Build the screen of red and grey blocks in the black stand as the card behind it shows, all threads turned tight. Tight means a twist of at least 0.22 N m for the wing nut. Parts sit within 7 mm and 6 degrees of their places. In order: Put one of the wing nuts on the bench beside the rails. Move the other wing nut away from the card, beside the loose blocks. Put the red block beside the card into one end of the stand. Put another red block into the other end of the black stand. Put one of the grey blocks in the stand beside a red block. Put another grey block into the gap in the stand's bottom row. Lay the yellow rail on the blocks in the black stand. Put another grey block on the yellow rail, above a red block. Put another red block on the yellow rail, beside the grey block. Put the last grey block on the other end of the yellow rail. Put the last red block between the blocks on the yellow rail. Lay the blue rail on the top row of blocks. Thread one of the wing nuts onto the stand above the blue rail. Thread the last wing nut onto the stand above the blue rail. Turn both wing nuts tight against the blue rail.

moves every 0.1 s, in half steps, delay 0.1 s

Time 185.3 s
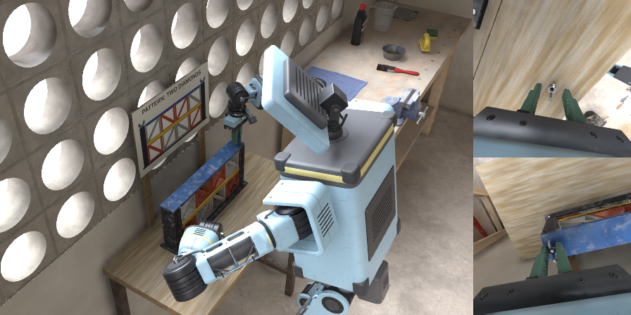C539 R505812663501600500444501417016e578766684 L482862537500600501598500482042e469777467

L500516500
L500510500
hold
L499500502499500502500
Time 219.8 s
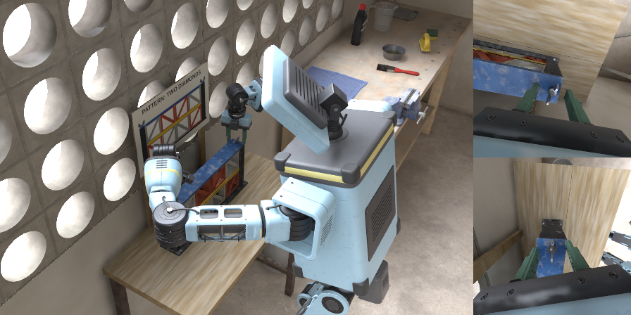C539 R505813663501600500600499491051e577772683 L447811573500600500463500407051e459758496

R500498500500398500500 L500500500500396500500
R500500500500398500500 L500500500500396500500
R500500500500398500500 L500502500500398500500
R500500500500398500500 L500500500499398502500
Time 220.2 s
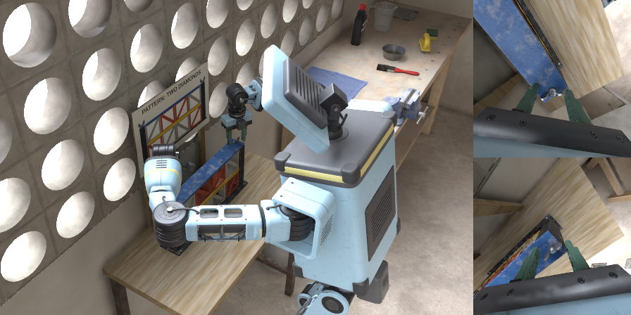C539 R505813663501600500578499562051e577770684 L447811573500600500538500408051e459757496

R500498500500398500500 L500498500499396502500
R502500501500398500500 L500500500502396501500e500494500
R500500500500400500500 L500500500502396501500
R500500500500406500500 L500498500500396500500
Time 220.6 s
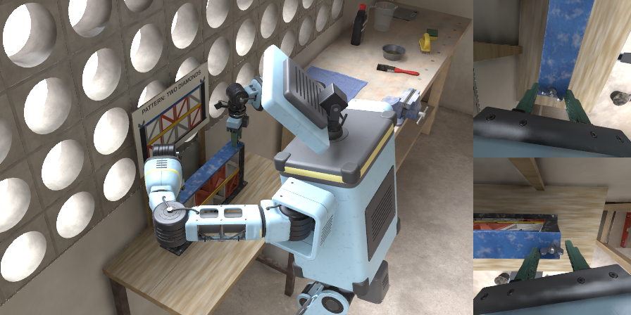C539 R505813663501600501514499599051e578769684 L447811573500600501592500461051e459757496

R498500499500440500500 L500502500500398500500
R500500500 L500502500500398500500
L500500500499396502500
R500500500500500500500 L500498500499396502500
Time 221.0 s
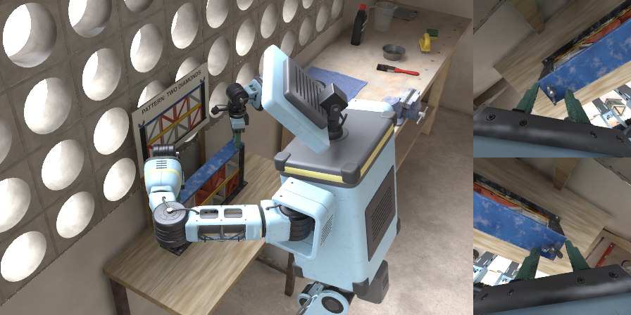C539 R505813663501600501488499599051e578768684 L447811573500600500593500536051e459758496

L500500500500396500500e500494500
L500500500500396500500
L500498500502398501500
L500500500499398502500
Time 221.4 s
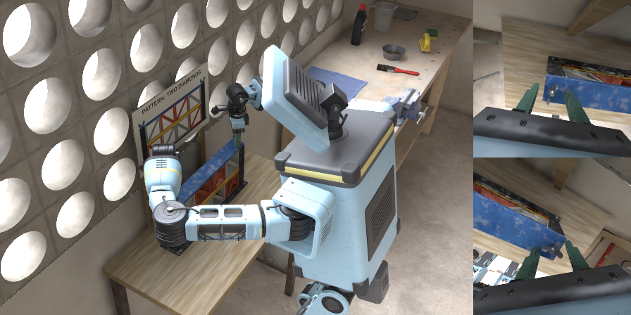C539 R505813663501600501487499599051e578768684 L447811573500600500550500587051e459757496

L500500500500396500500
L500500500500396500500
L500500500500396500500
L500500500499396502500e499494502
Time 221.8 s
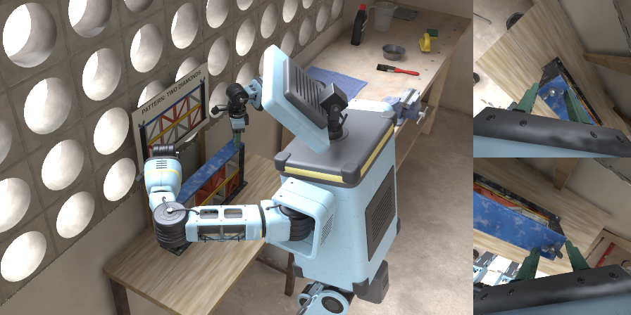C539 R505813663501600501487500599051e578768684 L447811573500600500475500597051e459758496

L500500500499398502500
L500500500500398500500
L500500500500396500500
L500502500500402500500
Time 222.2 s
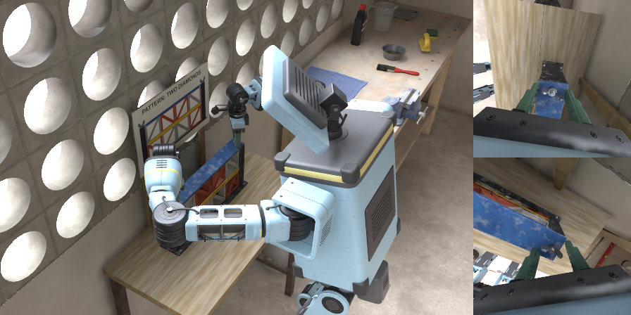C539 R505813663501600501487499599051e578769684 L447811573500600500410500544051e459757496

L500500500500440500500
L500500500500478500500
hold
hold
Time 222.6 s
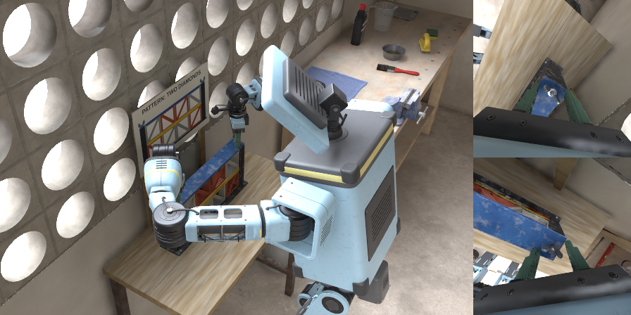C539 R505813663501600501487499599051e578769684 L447811573500600500402500517051e459758496

R500500500500500500460 L500500500500502500460
R500500500500500500460 L500500500500502500460
R500500500500500500460 L500500500500500500460
R500500500500500500466 L500500500500500500466
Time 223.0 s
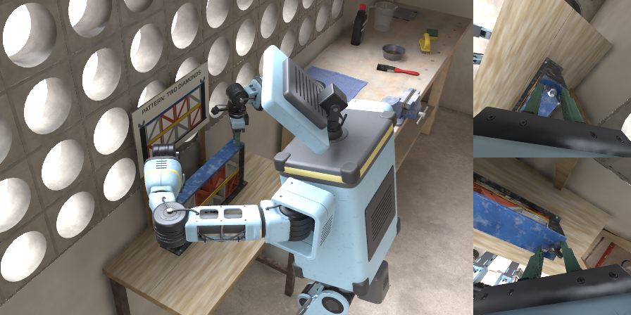C539 R505813663501600501487500599020e578769684 L447811573500600500402500518020e459758496

hold
hold
R500500500500506500500 L500500500500506500500
R500500500500542500500e500494500 L500500500500542500500
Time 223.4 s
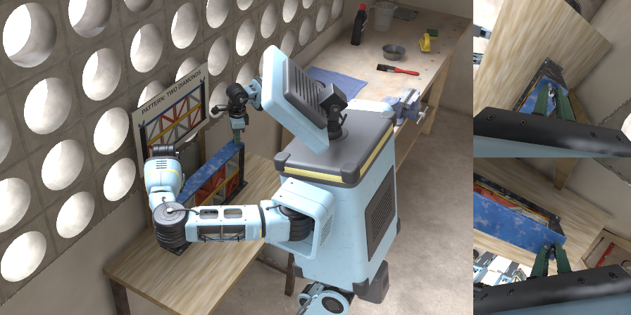C539 R505813663501600501489500599015e578769684 L447811573500600500402500520015e459758496

R500500500500580500500 L500500500500582500500
R500500500500596500500 L500500500500602500500
R500500500500600500500 L500500500500606500500e500494500
R500500500500600500500 L500500500500606500500
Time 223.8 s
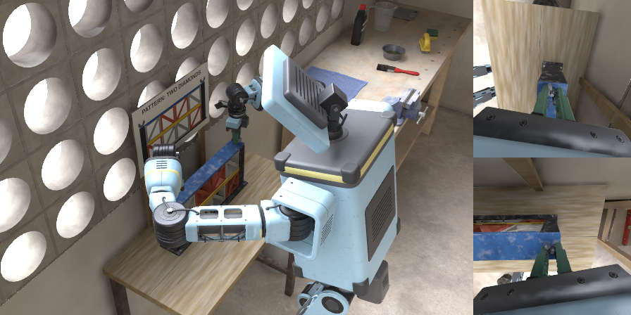C539 R505813663501600501552499585015e578769684 L447811573500600500437500577015e459757496

R500500500500600500500 L500500500500604500500
R500500500500600500500 L500500500500604500500
R500500500500600500500 L500500500500604497500
R500500500500600500500 L500500500500604497500
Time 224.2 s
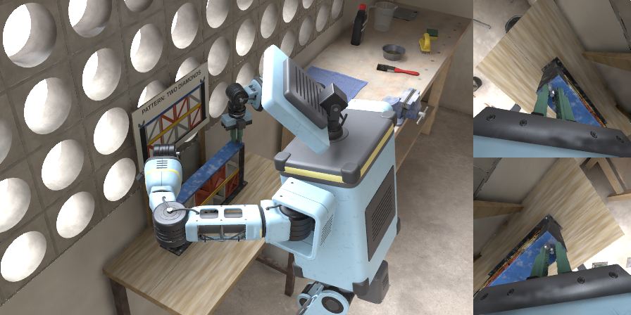C539 R505813663501600500596499528015e577771683 L447811573500600500509500600015e459758496

R500500500500594500500 L500500500500606500500
R500500500500562500500 L500500500500606500500e500494500
L500500500500606500500
L500500500500606500500
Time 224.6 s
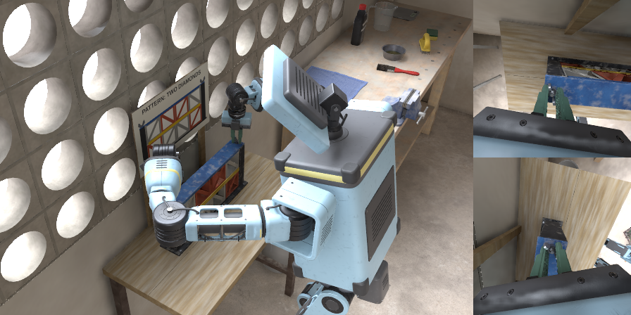C539 R505813663501600500599499484015e577772683 L447811573500600500570500571015e459757496

L500500500501606498500
L500500500501606498500
L500500500500600500500
L500500500500564500500
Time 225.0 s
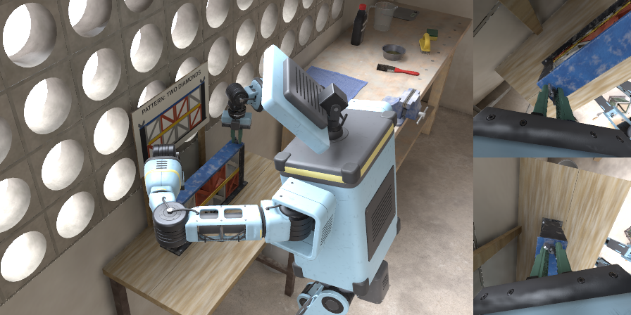C539 R505813663501600500599499484015e577772683 L447811573500600500600500495015e459758496

L500500500500526500500
hold
hold
R500500500500540500500
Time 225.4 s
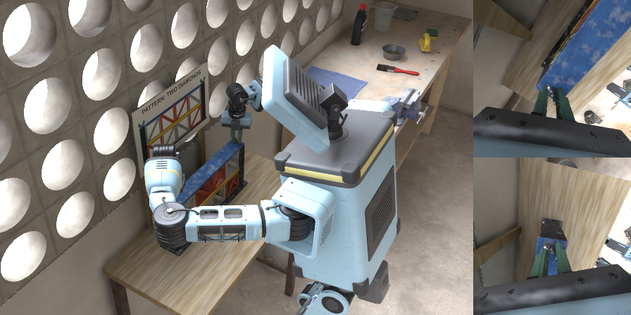C539 R505813663501600500599499484015e577772683 L447811573500600501599500485015e459758496

R500500500500570500500
R500500500500554500500
hold
R500500500500508500500
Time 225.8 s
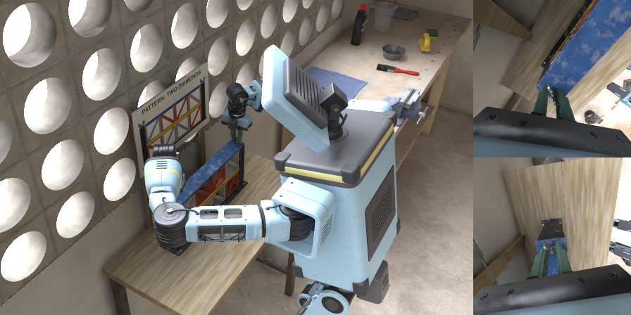C539 R505813663501600500589499454016e577772683 L447811573500600501599500485015e459758496

hold
R500500500500506500535 L500500500500504500535
hold
hold
hold
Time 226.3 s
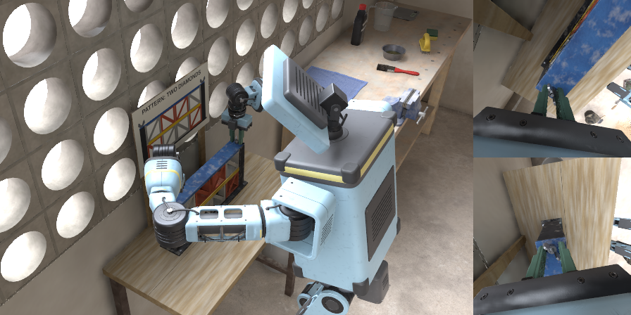C539 R505813663501600500588499452033e577773683 L447811573500600501599500485016e459758496

hold
hold
hold
hold
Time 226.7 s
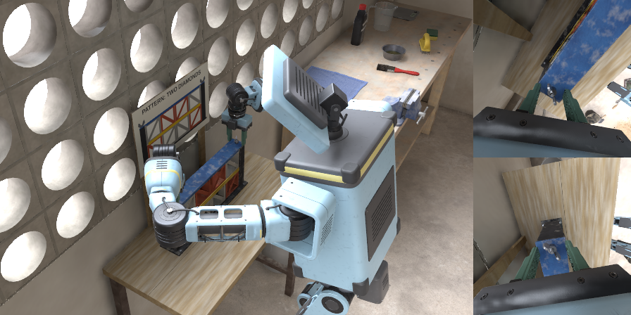C539 R505813663501600500587499452051e577773683 L447811573500600501599500483051e459758496

hold
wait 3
R500478500 L500478500
R503454500e498464506 L501454498
R511438499e509440512 L506438489
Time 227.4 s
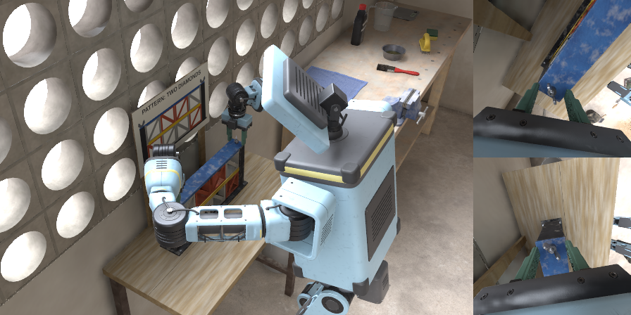C539 R505810663501600500587499452051e577769684 L447808573500600501599500483051e459756496

R530440498e522438517 L515440474
R555450495e544454522 L527450452e506472454
R578466495e566462523 L538466431
R589472493e577470522 L543470422
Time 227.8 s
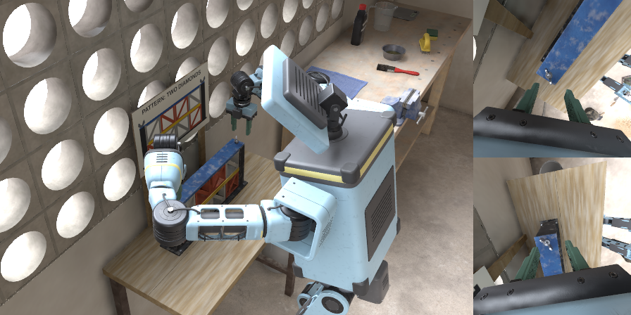C539 R513798662501600500587499451051e586758688 L451797565500600501599500483051e460750486

R592474493 L544474420
R590478492 L544480420
R583476494 L542478426
R566482496 L533482442498500499500
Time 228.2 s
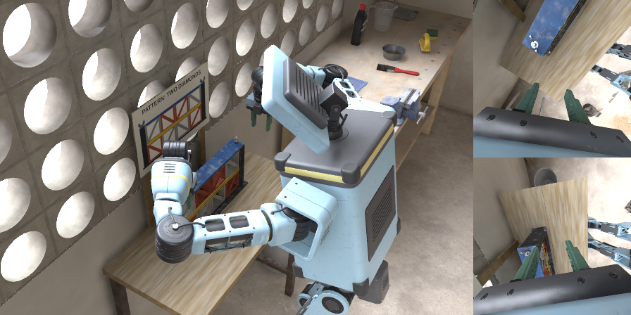C539 R533793661500600500587500451051e603755691 L460791548499600501599501483051e465749470

R545488497 L521488460
R524494498 L510494480
R510498500 L503498492
hold
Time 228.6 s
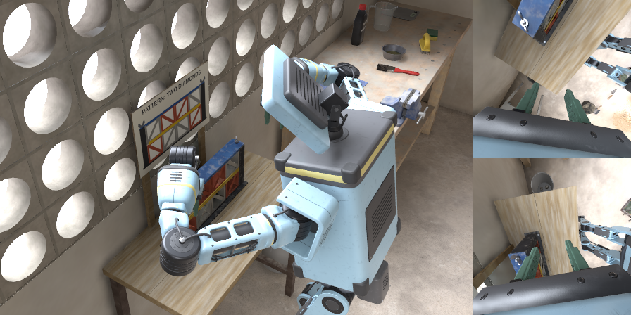C539 R541790660501600500587499451051e609755691 L465789540499600500599501483051e468749464

hold
hold
hold
L500500500
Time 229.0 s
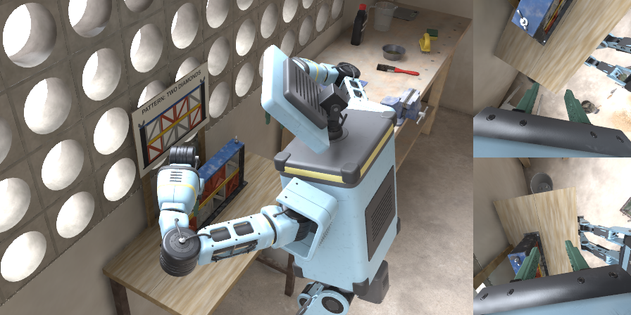C539 R541790660501600500587499451051e609755691 L465789540499600500599501483051e468749465

hold
hold
hold
hold
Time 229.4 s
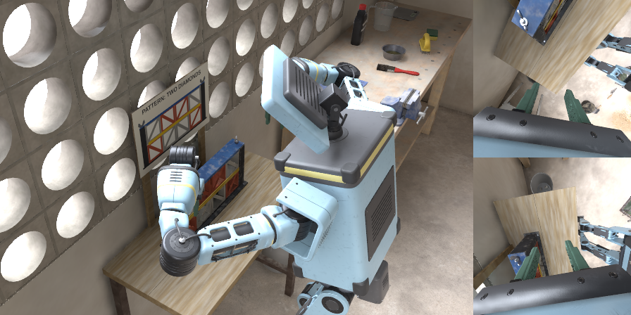C539 R541790660501600500587499451051e609755691 L465789540499600500599501483051e468749465

done
